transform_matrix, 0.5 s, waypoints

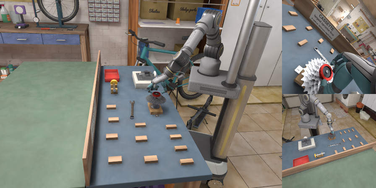R 326 450 900, 0 1 -100, 94 35 0, 30, tips 13 10 91, 13 69 91, 5 36 62. Base. Camera 181 1317 1377, 22 -85 -48, -96 -28 6
matrix: -0.346 0.938 -0.001 0.326 0.938 0.346 0.007 0.450 0.007 0.002 -1.000 0.900; gripper: 0.030; thumb: 0.013 0.010 0.091; index: 0.013 0.069 0.091; middle: 0.005 0.036 0.062
base: 0.000 0.000 0.000

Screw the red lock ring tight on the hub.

matrix: -0.335 0.942 0.003 0.325 0.942 0.335 0.002 0.450 0.001 0.004 -1.000 0.894; gripper: 0.029; thumb: 0.013 0.012 0.091; index: 0.013 0.066 0.091
